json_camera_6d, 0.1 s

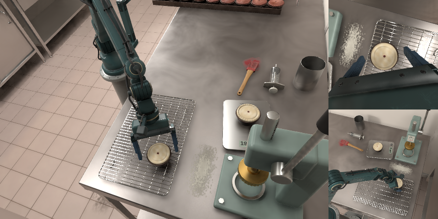R -21 138 753, 21 88 42, -97 23 1, 110. Camera 736, -15 -61 -78
{"arm": {"position": [-0.021, 0.138, 0.753], "rotation": [0.083, 0.410, -0.908, -0.974, 0.225, 0.013], "gripper": 0.110}}

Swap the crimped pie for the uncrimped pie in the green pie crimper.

{"arm": {"position": [-0.020, 0.139, 0.754], "rotation": [0.082, 0.356, -0.931, -0.972, 0.236, 0.005], "gripper": 0.110}}
